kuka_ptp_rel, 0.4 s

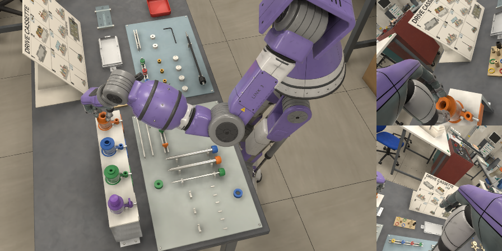R joints 120 24 -78 123 -100 103 -84, 355 3 480, 0 0 -100, 100 0 0, 96, tips 15 -12 123, 21 106 124, 4 106 125, -13 107 122. L joints 35 28 -8 90 40 -76 -18, 526 263 174, 2 4 -100, -90 43 0, 21, tips 15 -25 125, 24 -62 126, 7 -61 126, -10 -42 60. Torso joints 532. Base. Camera 191 944 1141, 6 -57 -82, -99 -11 0

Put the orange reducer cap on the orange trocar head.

L: PTP_REL {A1 -0.04, A2 -0.03, A3 -0.02, A4 -0.09, A5 -0.03, A6 0.12, A7 -0.05}
L: GRIP(28.0)
L: SET_thumb({thumb_x -0.3, thumb_y 5.7, thumb_z 0.3})
L: SET_index({index_x 0.2, index_y -5.4, index_z 0.3})
L: SET_middle({middle_x 0.0, middle_y -5.2, middle_z 0.3})
